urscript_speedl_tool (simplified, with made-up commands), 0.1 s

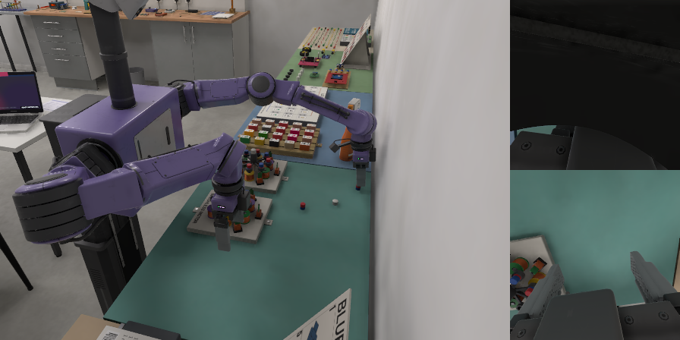R -62 585 666, 1 100 -1, -26 0 -96, 94. L 357 690 1043, 13 99 -4, -27 0 -96, 33. Base. Camera 732, 0 53 85, 100 1 0

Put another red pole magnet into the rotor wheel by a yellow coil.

right: speedl(in_tool([0.000, 0.000, 0.000, 0.00, 0.00, 0.00]), a=5)
right: rq_move(0)
left: speedl(in_tool([-0.018, 0.006, 0.049, 0.00, 0.00, 0.00]), a=5)
left: rq_move(166)
set_base([0.000, 0.000, 0.00])
